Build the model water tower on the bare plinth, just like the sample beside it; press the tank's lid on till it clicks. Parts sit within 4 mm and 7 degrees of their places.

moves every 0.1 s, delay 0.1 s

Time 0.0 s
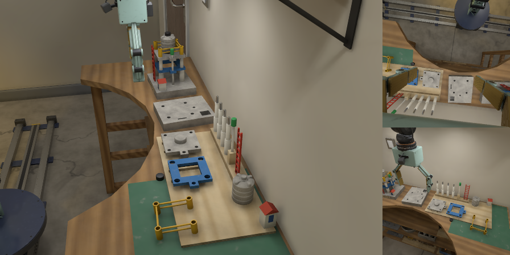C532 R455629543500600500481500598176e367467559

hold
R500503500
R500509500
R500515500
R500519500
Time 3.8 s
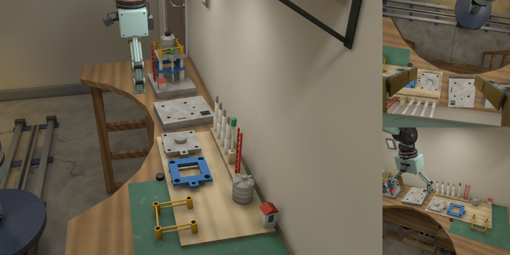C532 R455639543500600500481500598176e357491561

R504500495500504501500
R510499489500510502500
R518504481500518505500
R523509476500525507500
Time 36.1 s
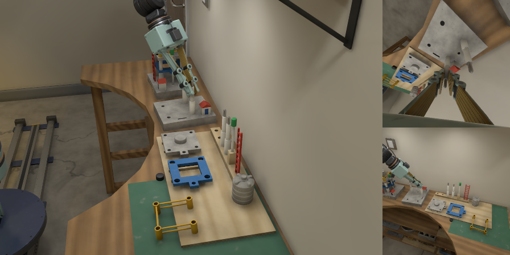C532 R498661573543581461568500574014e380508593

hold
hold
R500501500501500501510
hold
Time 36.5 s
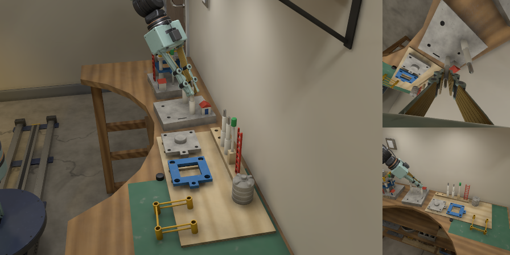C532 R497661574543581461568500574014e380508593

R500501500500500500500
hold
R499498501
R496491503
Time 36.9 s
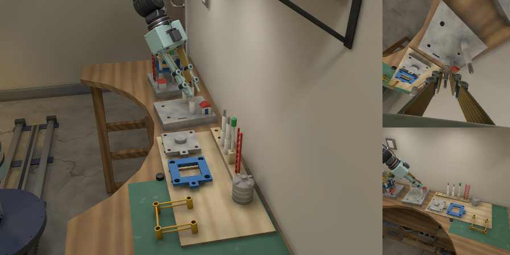C532 R497662574543581461568500574024e380508593

R493481506
R489468510
R490462510500501500500
R498465504
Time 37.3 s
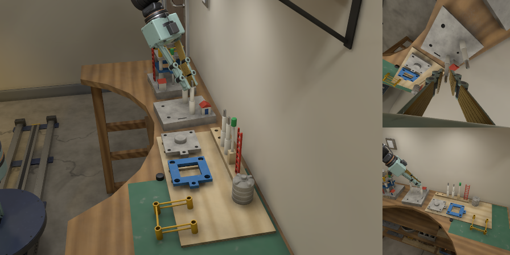C532 R495654576543581461567499574024e374503594

R510476493500501501500
R523487477499502501500
R532495463499503500507
R533502449499504499500
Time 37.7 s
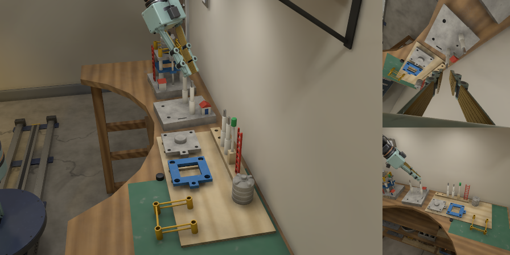C532 R498642573542581460569500573024e371500592

R528504440498504498500
R524507437499503498500
R521510439500503499500
R518512446500502499500
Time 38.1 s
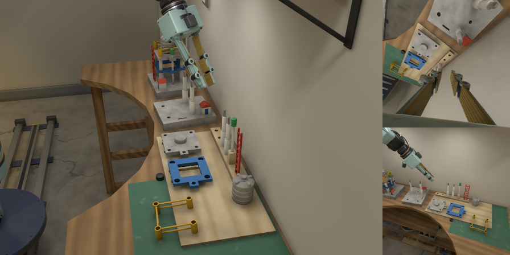C532 R511644549539581457573501568031e381507581

R515513459500501500500
R511512474
R507509486
R504507493
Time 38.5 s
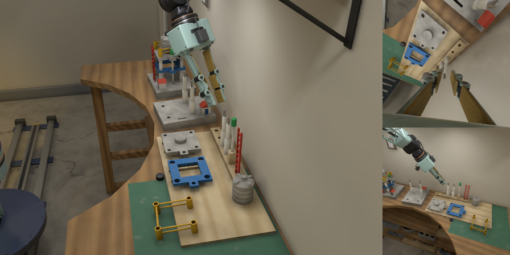C532 R517649531537583458574501567031e388513571

R502504496
R501503499500500499500
hold
R500500499
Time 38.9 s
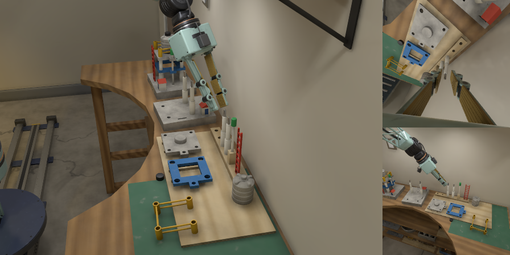C532 R518651529538582457574500567031e389515570

hold
hold
hold
R504510495
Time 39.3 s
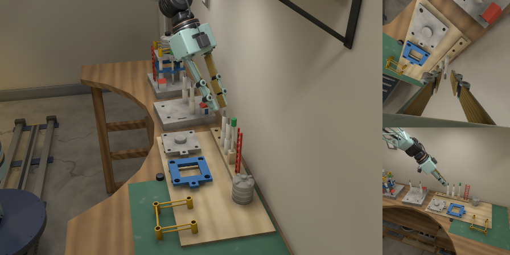C532 R518651529538582457574500567031e389515570

R509520490
R511525487
R509520489
R506514493
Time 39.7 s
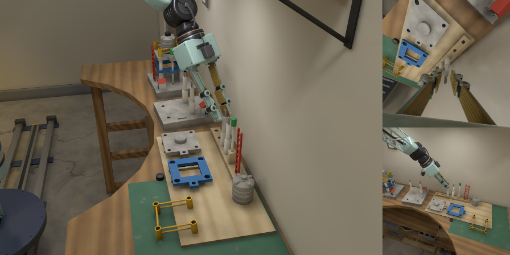C532 R522659524538582457575501567031e394520568

R505509496500500500469
R502502498
hold
hold
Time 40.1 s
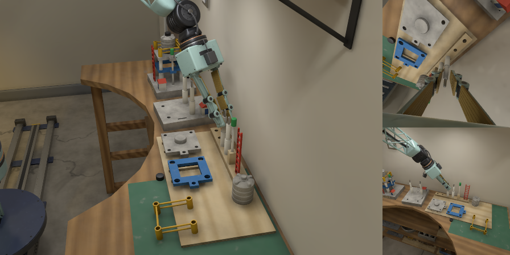C532 R524662523537582457575501567021e397523566

hold
R500500500
R500499500
R500493500
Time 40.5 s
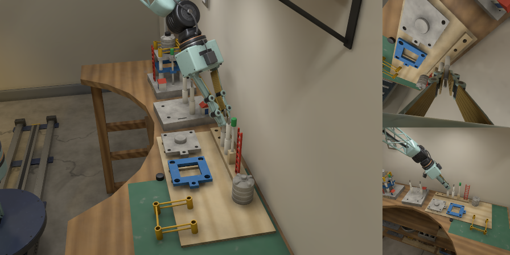C532 R524662523538582457574500567014e397523566

R500486500
R499480501
R497478503
R489480512499501499500
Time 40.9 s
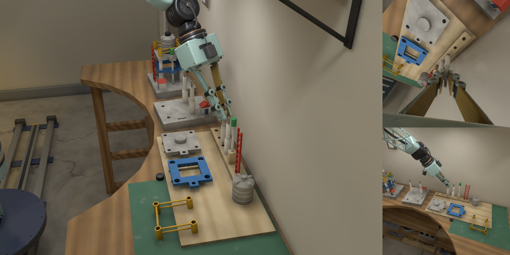C532 R523656523538582457574500567014e395521567

R478485523
R468490535498502499500
R460494543498503500500
R456500547499504501500
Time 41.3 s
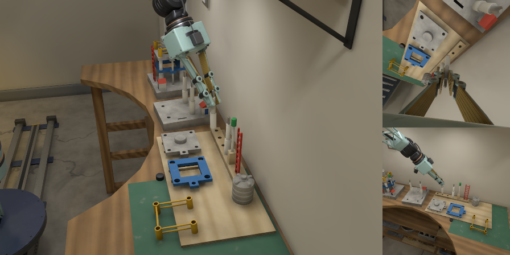C532 R512650535540580455575499566014e386512573

R456505547501504503500
R457509546503505505500
R456510546504505505500
R458507549504505504500
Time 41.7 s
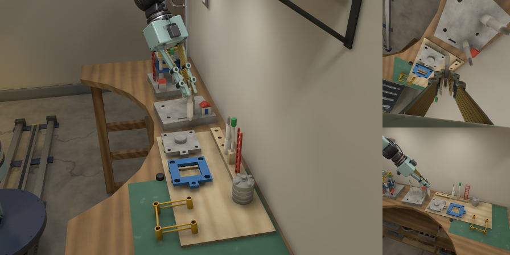C532 R493652555536581454579500561014e377504584

R460502551503505503500
R464498551501505503500
R469494549500505502500
R476497541500504502500
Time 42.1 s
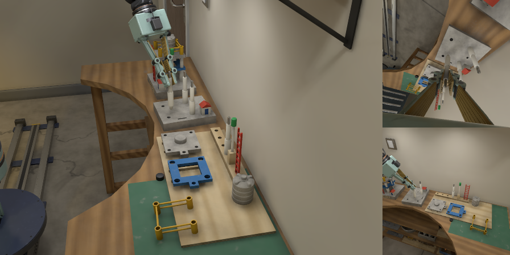C532 R476652577533582453582499557014e369499596

R483503529500503501500
R491508516
R496509507
R499508502
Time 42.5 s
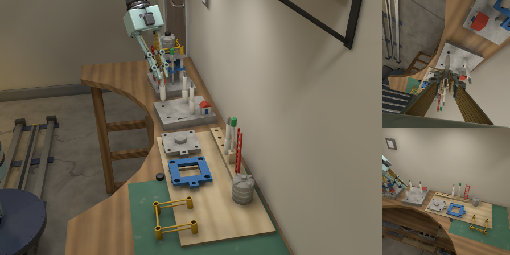C532 R470653588531582451584500554014e365499604

R500505501500500501500
hold
R500501500
hold
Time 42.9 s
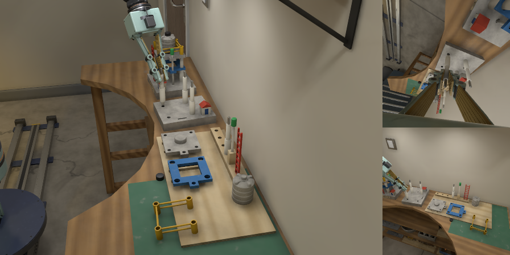C532 R470655588530582452584501554014e367500605

R500500500
hold
hold
R500500500
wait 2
R500501500
R500503500
R500504500500500499500
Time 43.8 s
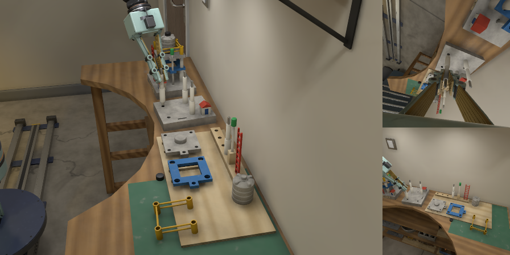C532 R470656588530582452584501554014e367500605

R500504500
R500505501
R500506501
R500506500
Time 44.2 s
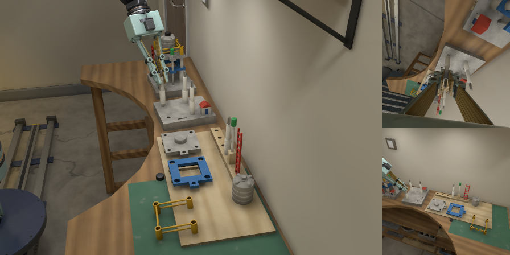C532 R470658588531582452584500554014e368501605

R500505500
R500505500
R500505500
R500505500
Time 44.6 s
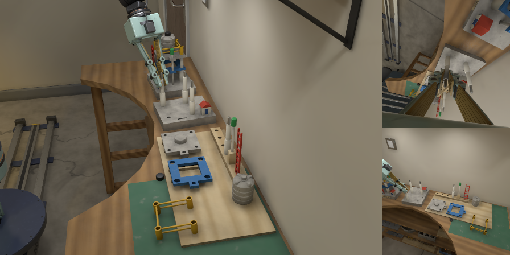C532 R470660588531582452584500554014e370502606

hold
hold
R500501500501500500510
hold
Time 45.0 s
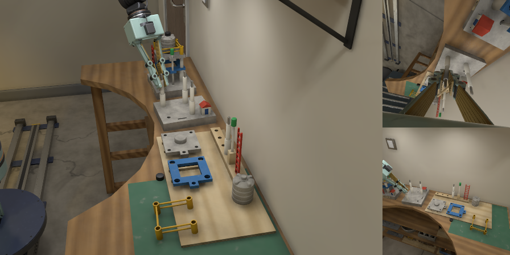C532 R470661588531582452584500554014e370502606

hold
hold
R499498501
R497491504
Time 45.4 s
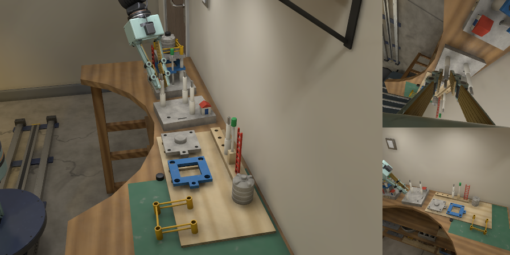C532 R470661588531582452584499554024e370502606

R495482508
R493469512500500501500
R494460513
R498459507502500502500
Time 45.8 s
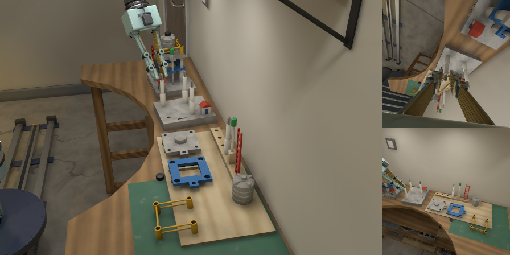C532 R467651593531582452584500554024e364498606

R506468497503499502500
R517483482504499503500
R526496469505498504507
R535505456506496504500
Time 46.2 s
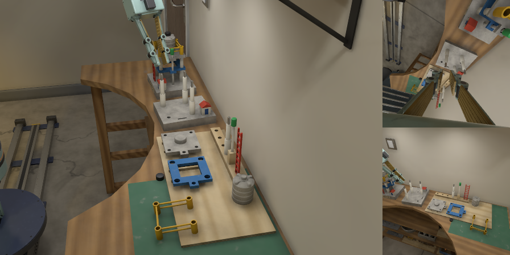C532 R470640591529585456584500555024e358493601

R537507448505495503500
R538506443504493502500
R536505442503491501500
R534502440502490500500
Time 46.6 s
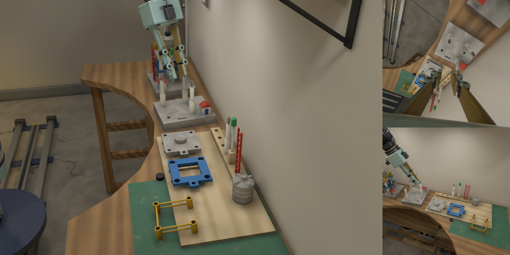C532 R488642567526590466578501562031e368498588

R533502440501489499500
R534501439500489499500
R534500439499489498500
R536500441499489498500
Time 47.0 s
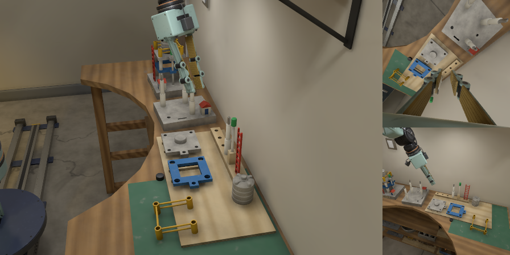C532 R500643544528592472569501572031e376503572

R535500445499490497500
R532504453498492497500
R525508463498494497500
R517509477
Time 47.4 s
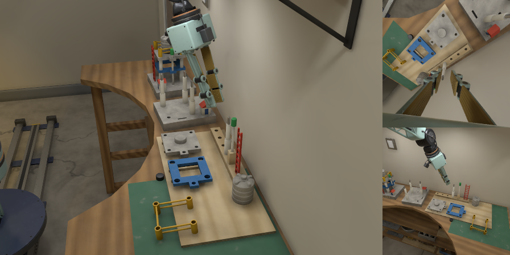C532 R517644520532592477557500582031e384512558

R509510487
R505508495498499498500
R503506498
R501503499
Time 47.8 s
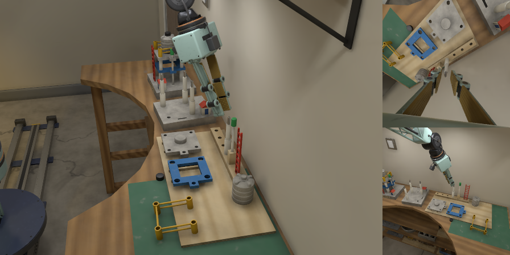C532 R520647514535591477555500584031e388516554

hold
R500500500
hold
hold
hold
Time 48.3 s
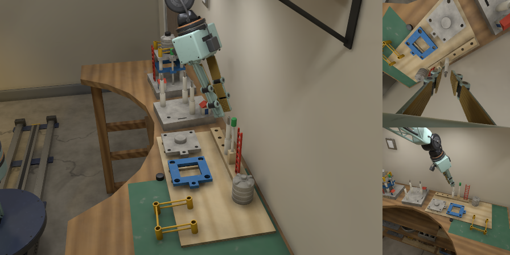C532 R521648514535591477555500584031e388516554

R503508498
R507517495
R510525493
R510526493
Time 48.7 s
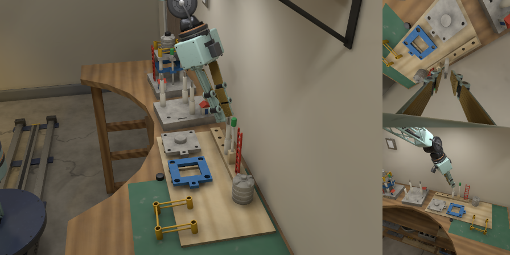C532 R522651513535591477555500584031e391518553

R508523494
R506516496
R504508497
R502505498500500499469
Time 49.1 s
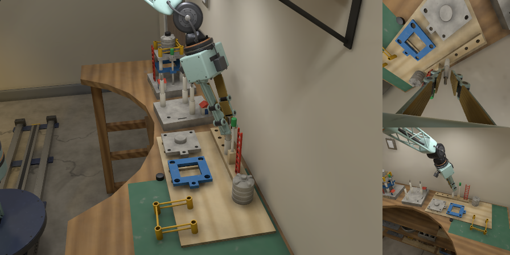C532 R526661511535591477555500584031e396525551

R501503499
R500501500
hold
hold
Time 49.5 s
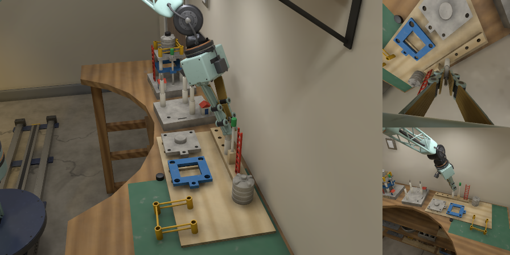C532 R526662511535591477555500584014e397526551

hold
R500499500
R500493500
R500485500
R499479501
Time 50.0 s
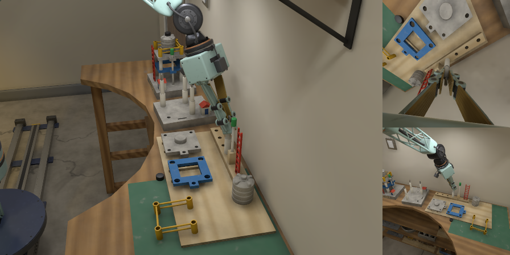C532 R526661511535591477555500584014e396525551

R497477504
R490479514500502501500
R480483527500504501500
R470488540500507501500
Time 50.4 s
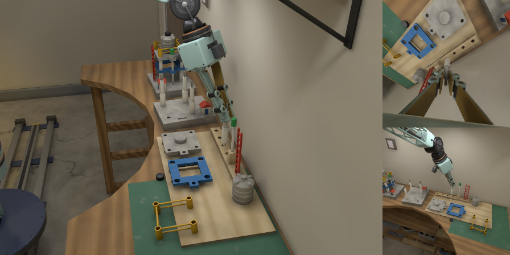C532 R523651515535591477556500583014e392520553

R462493548500510502500
R458501550501513502500
R456506548500517502500
R455509546500518502500
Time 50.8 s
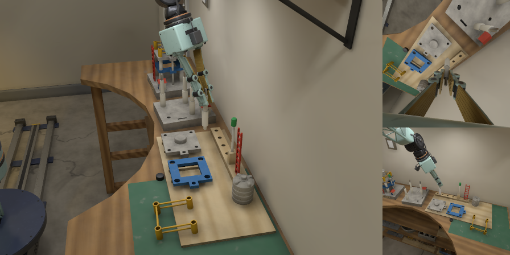C532 R507650535532590471569499572014e382509566

R455509546500517502500
R455505546501513502500
R458502545501508503500
R466501537501504503500
